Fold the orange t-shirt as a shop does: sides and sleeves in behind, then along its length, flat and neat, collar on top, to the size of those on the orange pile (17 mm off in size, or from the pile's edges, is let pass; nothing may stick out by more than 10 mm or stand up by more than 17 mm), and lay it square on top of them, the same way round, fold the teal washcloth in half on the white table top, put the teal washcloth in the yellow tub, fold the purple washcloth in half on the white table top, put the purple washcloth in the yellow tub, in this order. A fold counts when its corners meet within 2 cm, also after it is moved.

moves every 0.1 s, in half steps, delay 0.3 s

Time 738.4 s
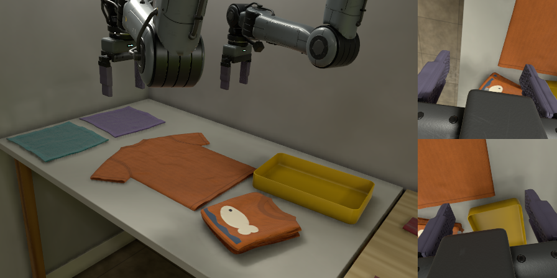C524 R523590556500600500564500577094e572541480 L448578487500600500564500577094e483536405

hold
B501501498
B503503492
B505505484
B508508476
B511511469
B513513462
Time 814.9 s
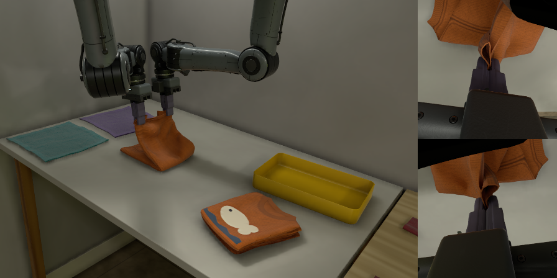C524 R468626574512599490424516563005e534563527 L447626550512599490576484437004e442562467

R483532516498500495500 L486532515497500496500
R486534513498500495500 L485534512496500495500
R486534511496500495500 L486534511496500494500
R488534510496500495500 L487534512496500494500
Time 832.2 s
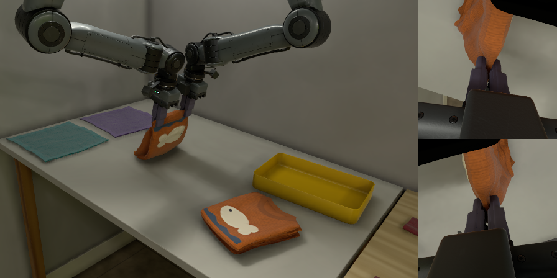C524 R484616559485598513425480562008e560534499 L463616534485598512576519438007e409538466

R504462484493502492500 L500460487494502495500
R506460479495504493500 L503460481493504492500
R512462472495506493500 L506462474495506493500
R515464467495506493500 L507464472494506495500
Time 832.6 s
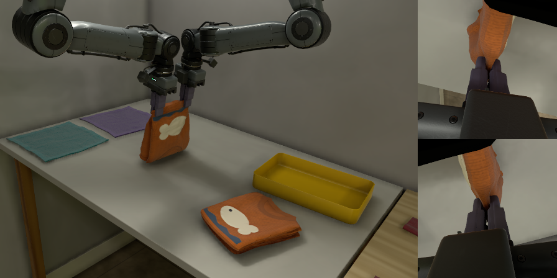C524 R484608557490599508425487564008e562534503 L463608533490599508576513436007e412538460

R513468466494506495500 L506470471496506495500
R514476464494508495500 L509474469496506495500
R511484461496508495500 L507482468496508498500
R511488465499506497500 L508488471498508499500
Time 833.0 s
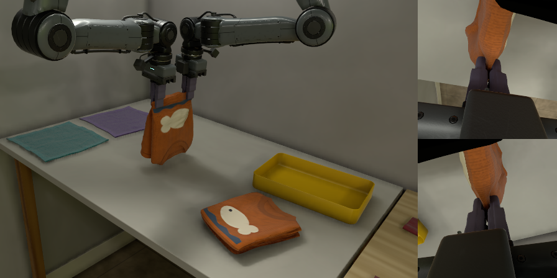C524 R486600551495600505427493568008e569534511 L464600528496600504574506433007e416538451

R510490467498506499500 L507492472498506499500
R512494463498506499500 L507494470498506499500
R511494461498506499500 L506492467498506499500
R510492463498508499500 L506492467498506499500
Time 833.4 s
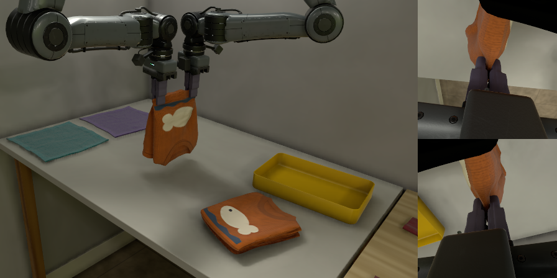C524 R489596542498600503431496572008e576531518 L466596520497600502570503428007e415537445

R509492460498508499500e511494531 L506494467499508497500
R512494459498506499500e509494536 L507494465499508497500
R512496459498506499500 L507494463498508499500
R511496456498508499500 L507494463498508499500
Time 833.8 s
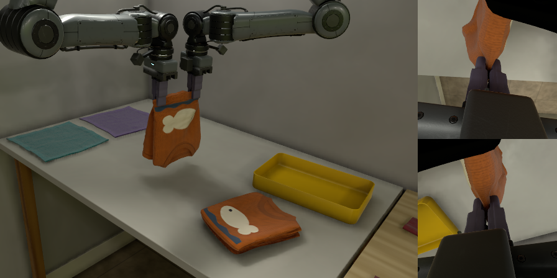C524 R492594533498600502435497576008e580529525 L467595513499600502566502425007e412535441

R511494456498508499500 L507496463498508499500
R512494454498508499500 L507496461498508499500
R511496452498508499500 L508496459498508499500
R511496452498508499500 L508496459498506499500
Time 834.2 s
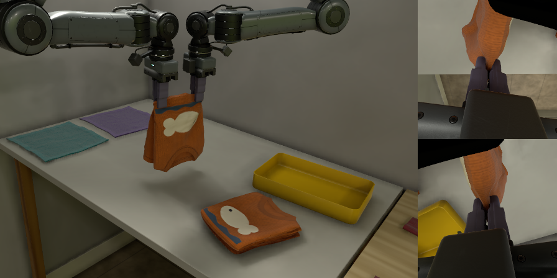C524 R494594525499600502439498579008e581528532 L469593506500600501562501421007e409534438

R511496452498508499500 L508498459500508500500
R510498454498508499500 L507498461500508500500
R509498455498506499500 L505498464498506499500
R510498458500506500500 L507498465498506499500
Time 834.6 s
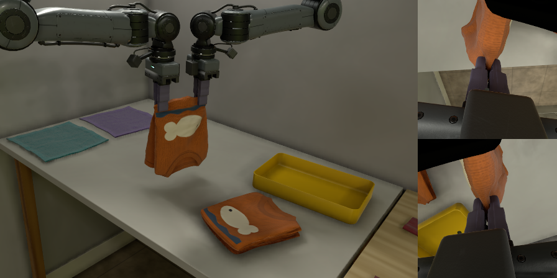C524 R497593515500600501443499582008e579527543 L470593496500600500557500418007e404531437

R510498463500506500500 L507498468500506500500
R507498468498506499500 L505500473500506500500
R507498470498506499500 L506500476500506500500
R506500474 L505500478
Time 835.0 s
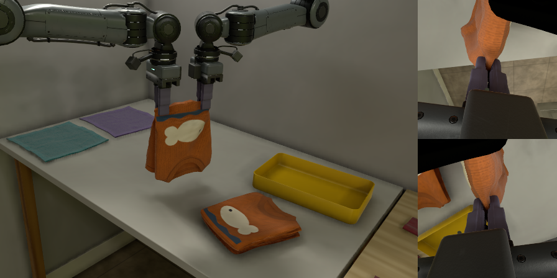C524 R499592505499600501448499585008e571528554 L472592488500600500553500415007e396529440

R504500484500502500500 L500500487500502500500
R504500484498504499500 L502500487498504499500
R504500488 L503500490
R501500494 L501500494
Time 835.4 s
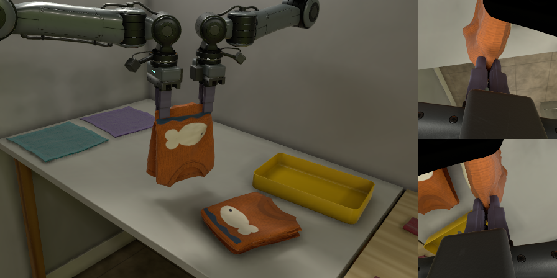C524 R500592499500600501450499587008e566529556 L472592483500600501550501414007e393529442

hold
hold
hold
hold
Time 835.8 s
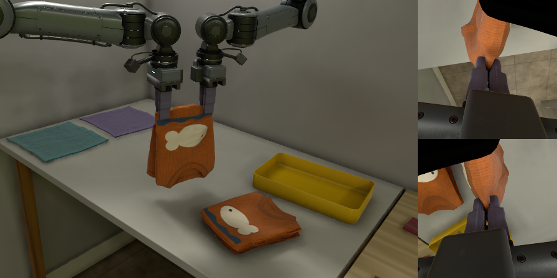C524 R500592497500600500451500587008e566529556 L473592482500600500549500413006e392528442

hold
hold
hold
hold
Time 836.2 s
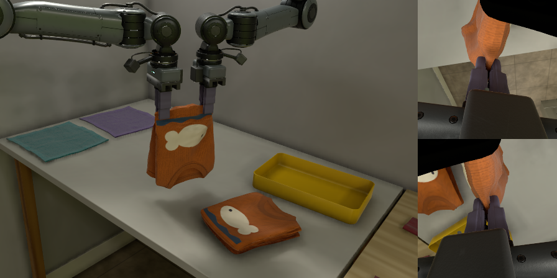C524 R500592497500600500451500587008e566529556 L473592482500600500549500413006e392528442

hold
hold
hold
B499500504
B496500510
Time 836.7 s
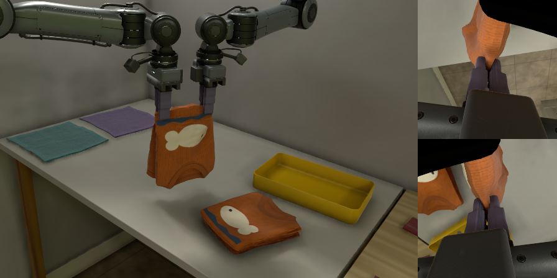C524 R500592497500600500451500587008e566529556 L473592482500600500549500413006e392528442

R501500498 B494499517
B492498523
B490498530
B487498536
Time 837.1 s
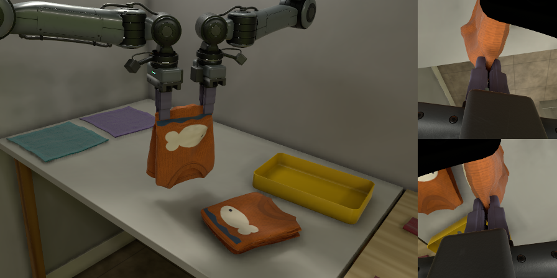C524 R501592497500600500449500586008e565529556 L473592481500600500551500414007e393528440

B485498541
B484498546
B482497551
B480496556
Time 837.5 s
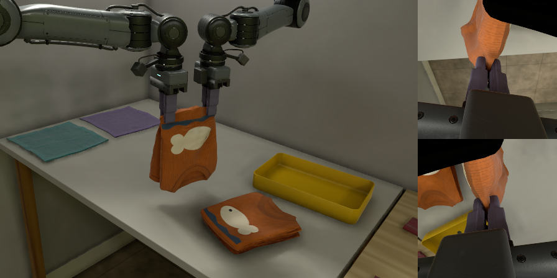C524 R503592494500600500441500581008e561529559 L477592475500600500559500419007e401528428

B479496561
B477496566
B476496569
B475495572
